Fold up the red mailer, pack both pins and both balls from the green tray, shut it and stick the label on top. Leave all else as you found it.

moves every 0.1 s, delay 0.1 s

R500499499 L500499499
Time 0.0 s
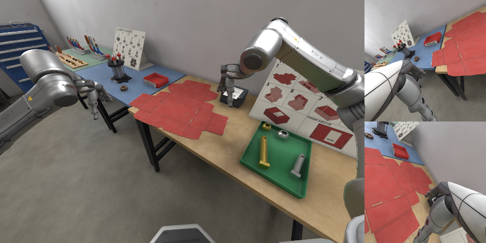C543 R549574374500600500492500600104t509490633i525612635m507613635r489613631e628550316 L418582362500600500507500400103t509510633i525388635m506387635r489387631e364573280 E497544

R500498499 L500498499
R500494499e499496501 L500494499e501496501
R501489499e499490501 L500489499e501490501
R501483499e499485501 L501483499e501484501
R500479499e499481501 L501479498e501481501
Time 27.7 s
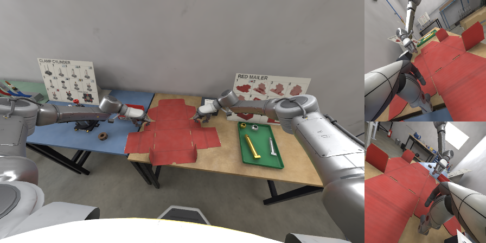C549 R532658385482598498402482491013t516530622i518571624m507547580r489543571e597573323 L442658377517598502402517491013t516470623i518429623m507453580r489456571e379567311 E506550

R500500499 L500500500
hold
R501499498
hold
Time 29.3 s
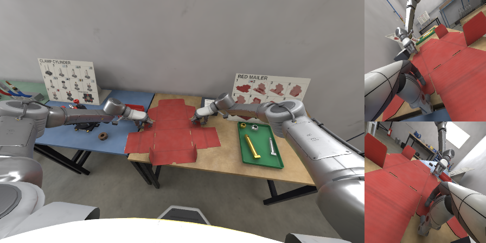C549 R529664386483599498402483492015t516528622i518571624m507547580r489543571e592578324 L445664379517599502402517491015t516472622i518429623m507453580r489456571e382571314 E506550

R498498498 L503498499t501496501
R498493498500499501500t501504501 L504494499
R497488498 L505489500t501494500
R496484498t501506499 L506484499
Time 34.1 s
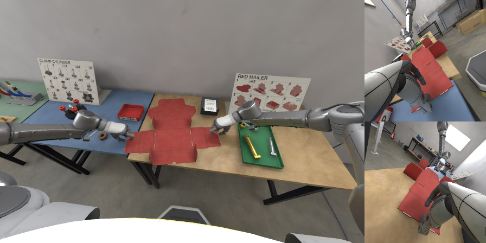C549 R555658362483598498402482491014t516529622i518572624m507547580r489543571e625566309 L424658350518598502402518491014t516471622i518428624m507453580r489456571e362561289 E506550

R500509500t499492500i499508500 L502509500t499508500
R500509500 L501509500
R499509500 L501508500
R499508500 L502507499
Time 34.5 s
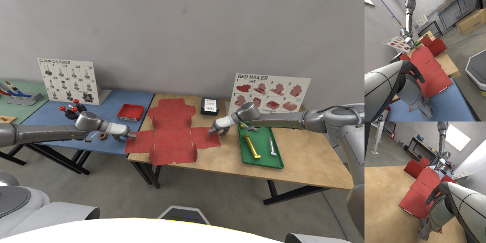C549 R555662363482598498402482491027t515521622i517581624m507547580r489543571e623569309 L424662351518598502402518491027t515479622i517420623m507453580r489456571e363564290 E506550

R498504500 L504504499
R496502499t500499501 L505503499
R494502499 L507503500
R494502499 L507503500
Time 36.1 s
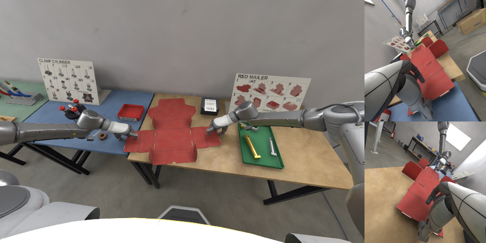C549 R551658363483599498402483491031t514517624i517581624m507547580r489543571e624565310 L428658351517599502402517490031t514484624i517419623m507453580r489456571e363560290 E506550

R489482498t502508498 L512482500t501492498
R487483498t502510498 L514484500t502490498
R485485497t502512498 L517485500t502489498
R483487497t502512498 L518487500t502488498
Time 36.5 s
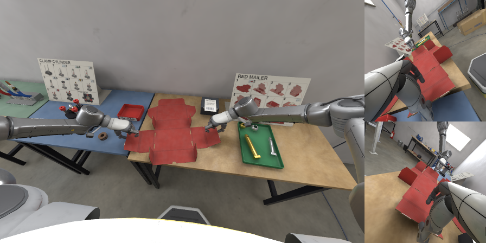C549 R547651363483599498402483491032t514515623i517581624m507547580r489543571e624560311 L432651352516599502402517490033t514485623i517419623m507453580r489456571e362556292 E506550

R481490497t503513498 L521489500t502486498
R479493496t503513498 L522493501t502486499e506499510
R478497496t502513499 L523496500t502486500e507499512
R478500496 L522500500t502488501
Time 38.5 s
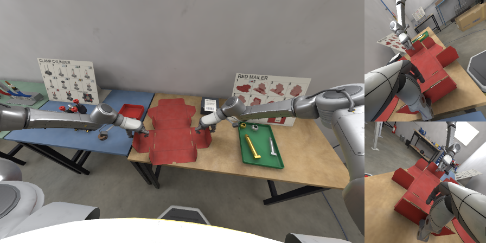C549 R536653361491600499401491491028t515519622i517581624m507547580r489543571e616558317 L443654352508600501401508491028t515481622i517419623m507453580r489456571e368555301 E506550

R501499499t500501500
R501498499 L502498498
Lt500499500
hold
Rt500502500 Lt500498500
hold
R501504499500500499500 L501504499500500501500
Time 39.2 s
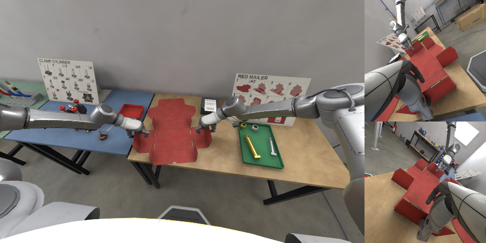C549 R536653361491600499401491490028t515520622i517581624m507547580r489543571e616558317 L444653352508600501401508491027t515480622i517419623m507453580r489456571e368555301 E506550

R501511499500500496500 L501511499500499503500
R500517499500500494500 L501517499499499505500
R500519500501500494500 L501518500499500506500
R497515500501500496500 L504514499500500505500t500499499
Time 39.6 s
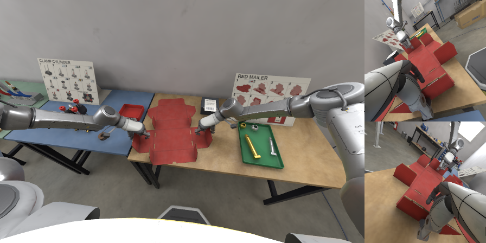C549 R536660361498600499400498490027t515520622i517581624m507547580r489543571e612559319 L443660352503600500401503490027t515479622i517419623m507453580r489456571e371557304 E506550

R494507499 L508506499
R492497497500500498500 L510497499500500503500
R494488497500500496500 L508489499500500504500
R493480498501500493500 L508480500500500506500
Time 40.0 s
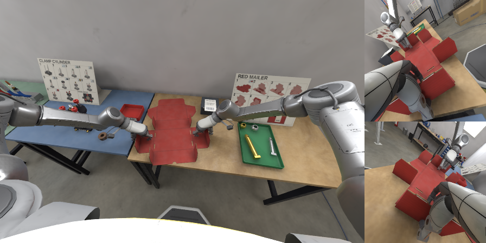C549 R534660361502600500400502490029t514518622i517581624m507547580r489543571e609557321 L446660352498600500401498490029t514481622i517419623m507453580r489456571e373554308 E506550

R491475499501500492500 L510475500499500508500
R486473498501500491500t501504500 L515472501499500510500t501497500
R481473497501500490500e463457516 L520473501499500511500t501495500e518476519
R477475497501499489500t501507500 L525475502499500511500e541460533
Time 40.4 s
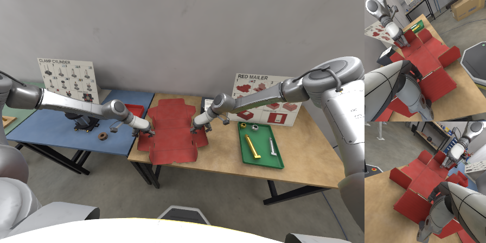C549 R529650361514599501402515491030t514517623i517581624m507547580r489543572e599541326 L451650353485599499402485490030t514483622i517419623m507453580r489456571e380541315 E506550

R472479497501500489500 L527480501498500511500t501493500e553454538
R470484496501500489500t501507499 L531482504499500512500r501501500e556461535
R468490496501500489500t501507499 L534489502499500512500t501493500e553479529
R481494497500500495500t502508499r501500500 L521494500500500505500t501492499e522498513
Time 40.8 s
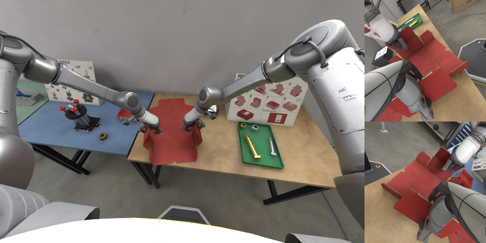C549 R518644360530595503405530491030t514518623i517581624m507547580r489544571e577527331 L462644354470595497405469490030t514482622i517419623m507453580r489456571e400526329 E506550

R507499499499500506500 L494500498500500494500t501492499
R528502500499500515500t501507499r501499500 L472503496501500486500t501492499
R536504501499500518500r500499500 L465504495502500482500t501493500
R536498501499500518500 L466498495502500482500
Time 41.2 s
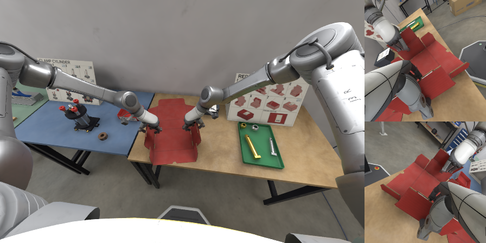C549 R524644360516599502402516490025t515523622i517581624m507547580r490543571e595534327 L456644353484599498402484490024t515477622i517419623m507453580r490457571e384536318 E506550

R534487502498501516500 L467487496502500484500r499500500
R526471501499501511500t500501500 L475470497502499489500t500500501
R514456500499500506500t500496501 L488455498501499494500t499504500
R504458499t499495501 L497458499500500498500t499505500
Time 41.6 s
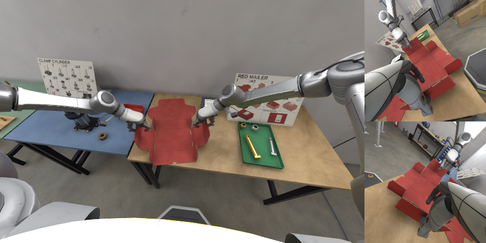C549 R533633361500600500400500490023t516525622i517581624m507547580r490543571e613536320 L446633352500600500401500489023t515475622i517419623m507453580r489457571e369538302 E506550

R501477499 L500477499
hold
R501500500500500500500 Lt500501500
Lt500501500
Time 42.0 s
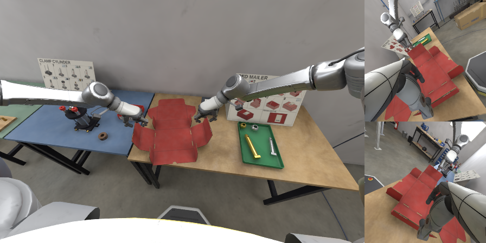C549 R533628361500600500400500490027t515521622i517581624m507547580r490543571e613532319 L446628352500600500401500490026t515479622i517419623m507453580r489457571e368535300 E506550

hold
hold
hold
R501499499
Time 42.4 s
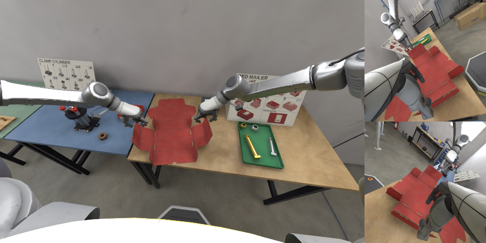C549 R533628361500600500400500490027t515521622i517581624m507547580r490543571e613532319 L446628352500600500401500490027t515480622i517419623m507453580r489457571e368535300 E506550

L500498499
hold
L501498499
hold
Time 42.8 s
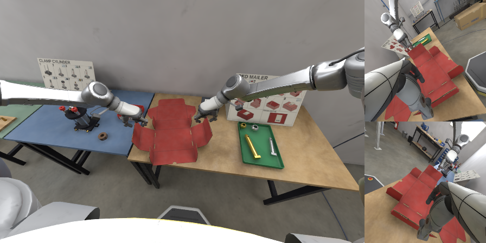C549 R534628361500600500400500490027t515521622i517581624m507547580r490543571e613532319 L446628352500600500401500490027t515480622i517419623m507453580r489457571e368535300 E506550

R501499499 Li499499500
Lt499502503i500496504m500500504r500500501
Lt497510510i501486511m499497522r500502514
Lt495521511i502476511m498474545r499489542
Lt495525508i504474506m499450548r499458557
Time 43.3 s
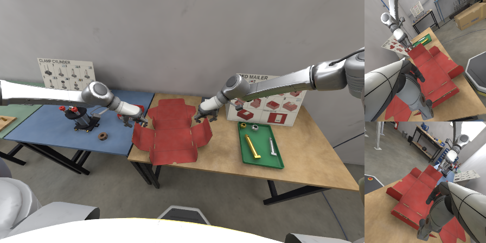C549 R534628361500600500400500490027t515521622i517581624m507547580r490543571e613532319 L446628352500600500401500490046t512490631i517404634m506450603r489459588e368535300 E506550

Lt497520502i506487502m501439532r499431544
Li506493500r501448521
Lt499505499m501479501r501472502
Lr501488498
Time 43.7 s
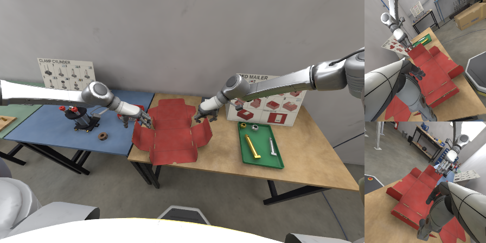C549 R534628361500600500400500490027t515521622i517581624m507547580r490543571e613532319 L446628352500600500401500490103t509509633i524388635m506390635r489396633e368535300 E506550

Lr500491498
Rt499497503i500504504m500500505r500500501 Lm500499500
Rt497490509i502514511m499503522r499498514
Rt495478511i504524511m498525545r498511541
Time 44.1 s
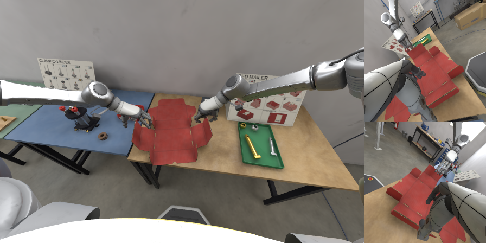C549 R534628361500600500400500490033t514517626i517587629m506546587r489542574e613532319 L446628352500600500401500490103t509510633i524389635m506388635r489387631e368535300 E506550

Rt495475508i507522507m500557549r497542557
Rt497480502i506516501m501555532r498568545
Ri504507499m502538510r501552521
Rt499496499m501519500r502528502
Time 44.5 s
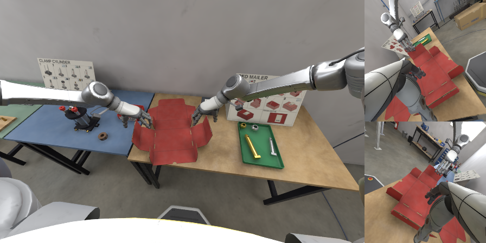C549 R534628361500600500400500490099t509492634i524612635m506603635r487600633e613532319 L446628352500600500401500490103t509510633i524389635m506388635r489387631e368535300 E506550

Rr502513498
Ri501503499
R500499497501500500500t500503500i501503499m500497500r500501499 L502499500t501496501i501500500m500502500r500502500
R497500488507500500500t501507500i501500499m500492500r500493499 L505498508497500500500t501492501i501503500m500505500r500506500
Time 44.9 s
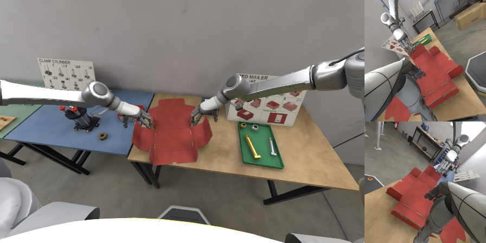C549 R533628361500600500400500490103t509491633i525608636m507612635r489612632e614532319 L446628353500600500401500490103t509510633i524390636m506388635r489387631e368535300 E506550

R493500477513500501500t501509500i500496499m500489500r500489500 L509497517495500500500t502490501i500506500m500509500r500509500
R490500472516500502500t502510500i500494499m500489500r500489500 L512496522494500499500t502489500i500508499m500511500r500510500
R490500471517500502500t502510500m500489500r500489500 L513496523494500499500t502490500m500511500r500510500
R489499471517500502500t502511500i500494499m500489500r500489500 L512496523493500500500t502490500i500506499m500511500r500511500
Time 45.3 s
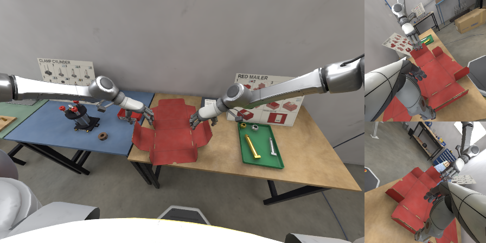C549 R529628352498598521400500490080t511503634i525601636m507598635r489598631e618528315 L450627361501600491401500490080t511496634i525399635m506400635r489399631e374538308 E506550

R489499471516500502500t502511500i500492499m500489500r500489500 L512496523494500500500t502490500i500507500m500511500r500511500
R489500471516500502500t502511501i500490500m500489500r500489500 L512496523494500500500t502489500i500510500m500511500r500511500
R489501471516499501500t502511500i500490500m500488500r500489500 L512496523494500500500t502490500i500511500m500511500r500511500
R489501471516499501500t502510500i500489500m500488500r500489500 L512496523494500500500t502490500i500511500m500511500r500511500
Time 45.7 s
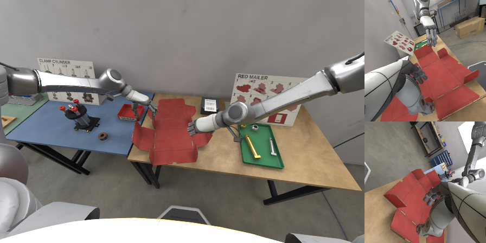C549 R525628341496590544400500490055t513516634i525591635m507584635r489584631e613521317 L454625371502598481400500490056t513484634i525410635m506413635r489413631e382541318 E506550

R490502473516500502500t501509500i500489500m500490500r500495500 L511498521495499499500t501491500i500511500m500511500r500511500
R494509481516500502500t501508500i500489500m500496500r500495500e488520512 L508506513497499500500t501491500i500511500m500506500r500506500
R498518490515500501500t500502500i500490500m500497500r500496500e500538509 L504515505499500500500t500498500i500507500m500505500r500505500
R501523495514500501500t500502500i500495500e507547505 L502520500t500498500i500505500m500504500r500504500
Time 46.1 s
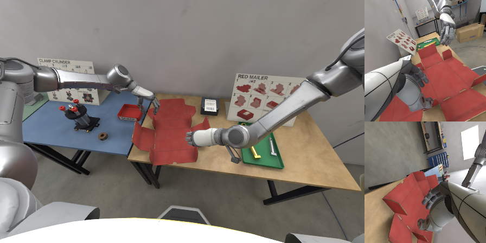C549 R522632334493578562400500490034t514526634i525577635m507575635r489576631e607528321 L458628377503597476401500490035t514474634i525423635m506423635r489423631e389545324 E506550

R501523497514500501500t500499500i500501500m500499500e512552500 L501522499i500501500m500501500r500503500
R501524497515500501500t500507499i500498500m500498500 L500521499t501488498i500506499m500503499
R501522497514500501500t500500501i500499500m500499500e510552494 L500520498t500499500i500502500m500501500
R501514497509500501500t500501500i500499500e509536493 L500512498t500496500i500503500m500502500
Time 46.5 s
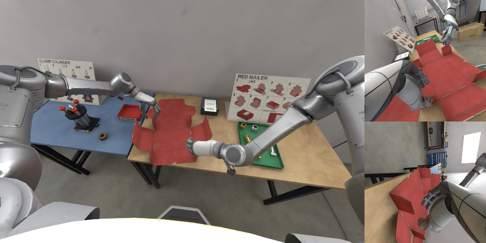C549 R522641334492564577400500490029t515529634i525575635m507573635r489574631e610549321 L457637377503597476401500490025t516468633i525427635m506427635r489426631e390551324 E506550

R501505498t500507498i500495499m500498499e507513496 L501504498t499504501i500499501m500500501
Rt500501500i500499500m500501500
Li500499500
hold
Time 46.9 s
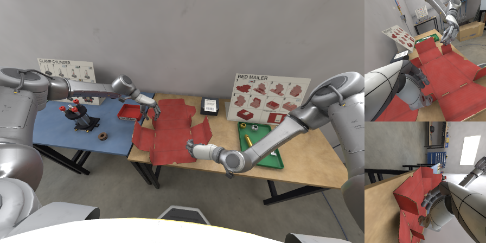C549 R522642334492562578400500490028t515529634i525573635m507573635r489574631e612553320 L458639377503597476401500490029t515472634i525426636m506427636r489426631e391552325 E506550

hold
hold
R500500500
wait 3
R501506499e506509496 L500505499
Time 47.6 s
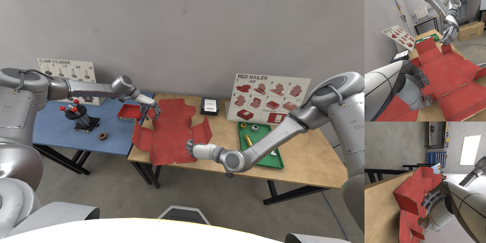C549 R522642334492562578400500490029t515528634i525573635m507574635r489574631e612553320 L458639377503597476401500490029t515472634i525426635m506427636r489426631e391552325 E506550

R500512499e511521491 L500512499
R500515499e514526488 L501515499
R500515498e512527487 L501515499
R501515499e511525487 L500515499
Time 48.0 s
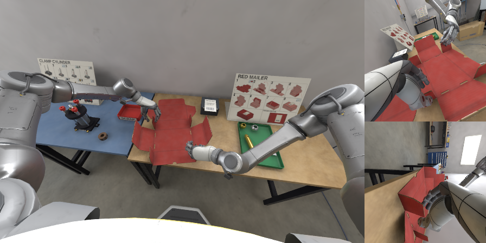C549 R522648334493562578400500491029t515528634i525573635m507574635r489574631e616562316 L457645377503597476401500490029t515472634i525426635m506427636r489426631e392556325 E506550

R500514499e511523487 L500514499
R500508499e507515491 L500508499
hold
R501500499
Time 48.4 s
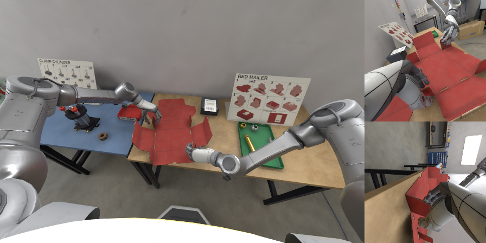C549 R522652334492562578400500490029t515528634i525573635m507574635r489574631e619569312 L457649377503597476401500490029t515472634i525426635m506427636r489426631e393559325 E506550

hold
hold
R500499499 L501499499
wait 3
Rt501504500i500497500m500497500r500496500 Lt501496500i500504500m500504500r500503500
Rt501505500i500496500m500495500r500495500 Lt501495500i500505500m500506500r500505500
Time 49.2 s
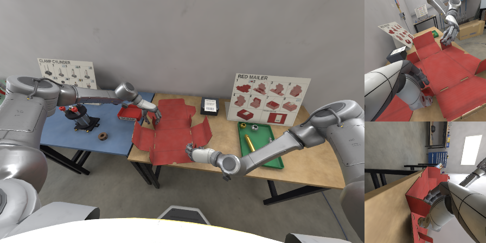C549 R522652334492562578400500490029t515528634i525573635m507574635r489574631e619569312 L457649377503597476401500490029t515472634i525426635m506427636r489426631e393559325 E506550

Rt501505500i500496500r500495500 Lt501495500i500505500
Rt501504500i500496500m500495500r500495500 Lt501496500i500505500m500506500r500505500
Rt501504500i500496500m500495500r500495500 Lt501496500i500505500m500506500r500505500
Rt501504500i500495500m500495500r500495500 Lt501496500i500505500m500506500r500505500
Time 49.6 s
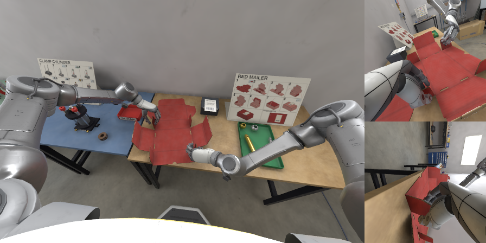C549 R522652334492562578400500490018t516534634i525568635m507568635r489568631e619569312 L457649377503597476401500490017t516466634i525433636m506434636r489432631e393559325 E506550

Rt501504500i500495500m500495500r500495500 Lt501496500i500505500m500506499r500505500
Rt501504500i500495500m500495500r500495500 Lt501496500i500505500m500506499r500505500
Rt501504500i500495500m500495500r500495500 Lt501496500i500506500m500506500r500505500
Rt501504500i500495500m500495500r500495500 Lt501496500i500506500r500505500
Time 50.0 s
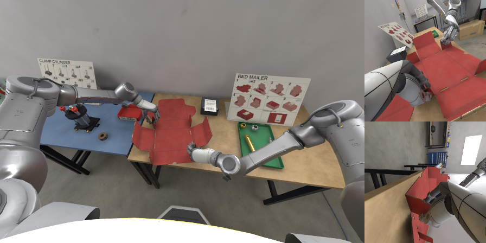C549 R522652334492562578400500490007t517539634i525562635m507562635r489561631e619569312 L457649377503597476401500490005t517461634i525439636m506441635r489438631e393559325 E506550

Rt501504500i500495500m500495500r500495500 Lt501496500i500506500m500501500r500505500
Rt501504500i500495500m500495500 Lt501489496i499506497m500503498r500507500
Rt500505498i500497499m500499499r500496500 L500500499t502477490i498511494m500506496
Rt502518493i498491496m499496497 Lt504468484i496515491m500510494r500505498
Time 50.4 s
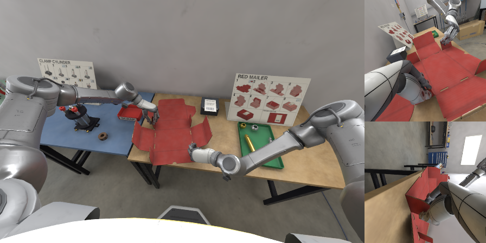C549 R522652334492562578400500490000t517541635i525558636m507557636r489556632e619569312 L457649377503597476401500490000t517459634i525444635m506443635r489444632e393559325 E506550

Rt504530486i497485492m499493495 Lt503469485r500507497
Rt504532484i496483491m499492495r500494497 Lt503470486i497516493m499510495
Rt504531485i496482492m500491496 Lt503470485r500506497
Rt503530485i497482492 Lt503469485r500506497
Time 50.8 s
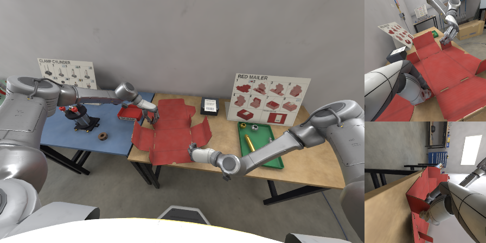C549 R522652334492562578400500490000t517544633i522558635m506556634r489554631e619569312 L457649377503597476400500490000t517458634i518445634m506444634r489444632e393559325 E506550

Rt503530485r500496498 Lt503469485i503515493
Rt503531485i503482492r500498499 Lt502469485
Rt503531484 Lt502469485
R500498500496500499500t503531484 L501499497504499501500t502470485
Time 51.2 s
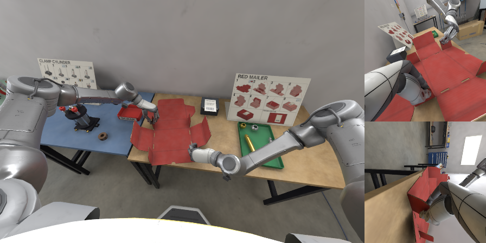C549 R522652334492562578400500490000t517543634i523557635m507556635r489553631e619569312 L457649377503597476400500490000t517458634i521445634m506444635r488444632e393559325 E506550

R500498502489501498500t502531485i497483492 L501499494511499502500t502470485i500515493
R500497504483501498500t502531485i495484492 L502499492517500503500t501470485
R500497504481501497500t503531484m499493496e493469512 L502499491519500503500t501470486
R499497506480501497500t503532485e488467514 L502500491519500504500t501470486i502516493
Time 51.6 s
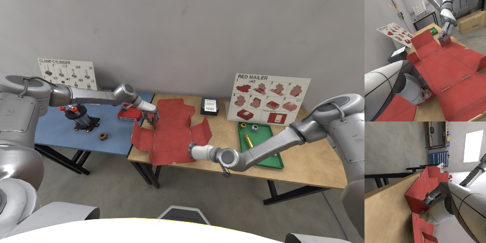C549 R522652336494574567400501491000t517543634i525557635m507555634r489553631e618560316 L458649376499600493400499490000t517458633i518445634m506444635r488444632e387554322 E506550

R498497508480501497500t503532484i499483492 L502501490519499504500t501470486
R497498510480502496500t503532484m499494497r500498499 L503503487518499504500t500470486i502515493
R497500511481502495500t502532484i499484493 L504505485517499505500t500470486i498512495
R497502514482502495500t502532484i494486493m499494498 L505507483516500505500t500470486i496510496
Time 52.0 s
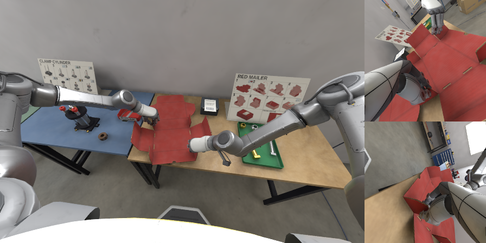C549 R521652338500590545400504492000t517542634i528555635m506555633r489553631e610547322 L459649373493598519401495488000t517458633i528445635m506445635r488445631e383547320 E506550

R497503515482502494500t502532484i494487494 L507510482515500506500t500469485i495508496
R497505518483502494500t502532484i498486493m500494498 L508513480514499505500t500470486i497512494e551456533
R497508520485502494500t502532484 L505514481512498506500t504470486i497516492r501504498e550471529
R497510520489501495500t504532485i497485493m500492497 L499516481510498506500t503470486e530494517
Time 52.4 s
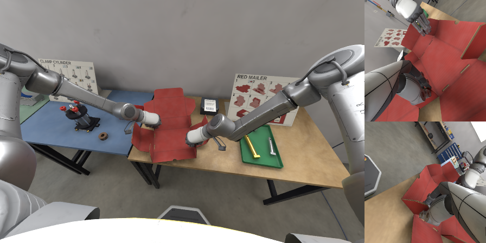C549 R519651343508597522401510492000t517542634i525555634m506556634r488555631e597536328 L462650368487590541401492486000t517457633i525444635m506445634r488445631e399531331 E506550

R498512519493501496500t504532485r500495498 L496518481508498504500t503470485e511512508
R499515518496501498500t504532485 L497521481506499502500t503470485r500503499e500524503
R498516517497500499500t504532485i501484493 L499523483506500502500t503470485e494532500
R499513513498500500500t504533484i502485493 L499519488505500501500t503470485e494528499
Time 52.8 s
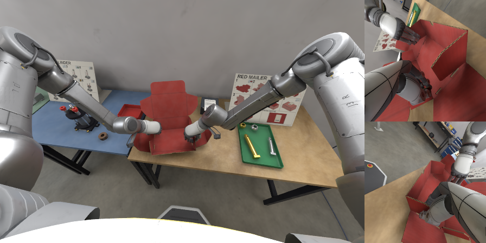C549 R519654350513599511401514492000t517542634i519555634m507556635r488555632e589536330 L462654361481583552402489483000t517458633i527444635m506445634r489446630e401537332 E506550

Rt504533484r501495498 L499512493t504470485m500507497e498516500
Rt504533484i498486493m499492495 Lt504469485e499507500
Rt504533484 Lt504469485
Rt504533484 Lt504469485
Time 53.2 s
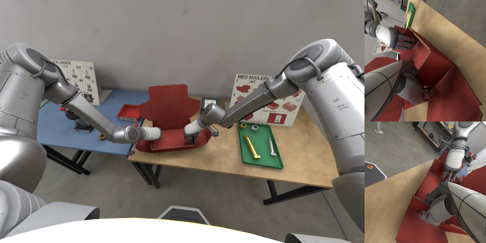C549 R518657351513599509401513492000t517542634i522554634m507556635r489556632e589538330 L462658359481581556402489482000t517458633i527444635m506445633r489446630e400541331 E506550

Rt504533484 Lt504469485
Rt504533484 Lt504469485
Rt504533484 Lt504469485
R500505503500499500500t504533484 L499505497502499501500t504469485
R499509507500497500500t504533484 L498509494508497501500t504469485e498523499
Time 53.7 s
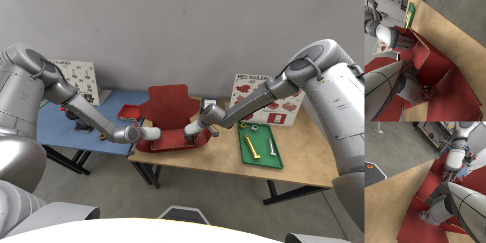C549 R518657351513599509401513491000t517542634i519554634m507555634r489555632e589538330 L462658359481581556402489482000t517458633i527444635m506445633r489446630e400541331 E506550

R498509508500497500500t504533484 L498511492512496502500t504469485e492535495
Rt504533484 L498510493513498502500t504469485e491537493
R500504502t504533484 L499509494513499502500t504469485e491535492
Rt503533484 L500510495513500502500t504469485i495515493r500503498e491538490
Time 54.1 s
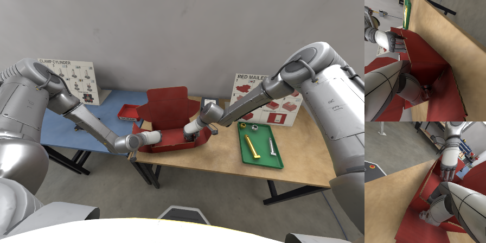C549 R518658353512599508402513488000t517541634i519554633m507555634r489555632e587539331 L461659358477569569403491477000t517458633i527445635m507445634r489446631e396554329 E506550

Rt503533484 L499510496510500502500t504469485m499508496e493531491
Rt503533484 Lt504468485r500503499
Rt503533484 Lt504468485r500502499
Rt503533484 Lt504468485
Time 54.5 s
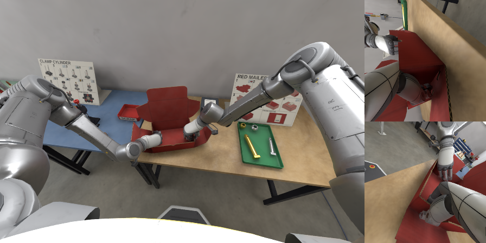C549 R518658354512599508402513488000t517542634i519554633m507555634r489555632e587540331 L461659358476561576403493476000t517459634i528446634m506446634r489446630e393560327 E506550

Rt503533484 Lt504468485r500503499
Rt503533484 Lt504468484r500502499
R500503500t501518493i502492496m499496498r500498499 Lt504468484
R500501500t500501500i500499500m500499500r500499500 Lt504468484r500503499
R500500500t500499500i499500500m500501500r500501500 Lt504468485r500502499
R500499500i499501500 Lt504468485i493513494
R500497500t500500499i499501500m500501500r500502500 Lt504468485r500503499
